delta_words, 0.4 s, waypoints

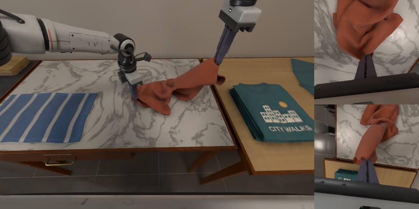R 231 253 416, 1 100 -1, -2 1 100, 4. L -112 454 407, 0 100 0, 55 0 -84, 3. Base. Head 0 52. Camera 685, 0 79 62, 100 0 0

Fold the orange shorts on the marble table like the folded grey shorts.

R left 5 up 5 near 9 tipaway 0 close 2 L left 25 up 45 near 10 cw 6 open 3 B500500500 E500499
